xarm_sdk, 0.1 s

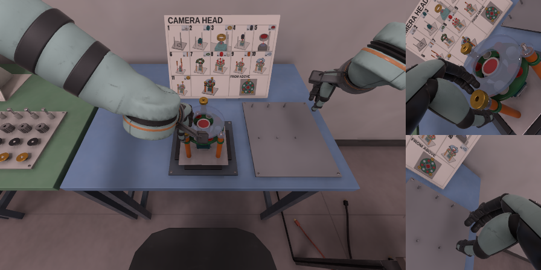R 448 -288 203, 0 0 -100, 94 -35 0, 23, tips 13 22 105, 20 57 105, 5 57 105. L 398 45 149, 0 0 -100, -98 18 0, 38, tips 13 -14 104, 20 -65 105, 5 -65 105. Base. Head 0 48. Camera 131 -1 508, 58 0 -82, 0 -100 0
right.set_servo_cartesian([447.7, -287.8, 203.1, 179.9, 0.1, 69.7])
right.set_gripper_position(240)
right.move_thumb(12.6, 21.7, 104.8)
right.move_index(19.9, 57.0, 105.4)
right.move_middle(4.9, 57.1, 105.1)
left.set_servo_cartesian([397.9, 44.8, 149.4, 179.9, 0.1, -100.1])
left.set_gripper_position(404)
left.move_thumb(12.7, -13.9, 104.3)
left.move_index(20.1, -64.7, 105.2)
left.move_middle(5.0, -64.9, 105.3)
base.move(0.0, 0.0, 0.0)
head.move(-0.1, 48.0)

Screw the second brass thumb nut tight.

right.set_servo_cartesian([447.7, -287.9, 203.0, 179.9, 0.1, 69.7])
right.move_thumb(12.6, 21.8, 104.8)
right.move_index(20.0, 57.7, 105.5)
right.move_middle(4.9, 57.9, 105.0)
left.set_servo_cartesian([398.0, 45.9, 149.8, 179.9, 0.0, -100.1])
left.set_gripper_position(365)
left.move_thumb(12.7, -16.9, 104.3)
left.move_index(20.1, -61.7, 105.2)
left.move_middle(5.0, -61.9, 105.3)
